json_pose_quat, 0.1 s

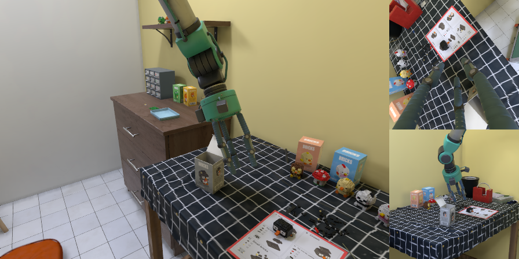R 678 379 135, 38 -31 -87, -63 -78 1, 54. Camera 658 -194 464, -17 91 -37, 98 18 -1
{"arm": {"position": [0.678, 0.379, 0.135], "rotation": [0.089, 0.913, -0.321, 0.238], "gripper": 0.054}}

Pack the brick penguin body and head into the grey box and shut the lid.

{"arm": {"position": [0.719, 0.354, 0.107], "rotation": [0.066, 0.842, -0.454, 0.283]}}
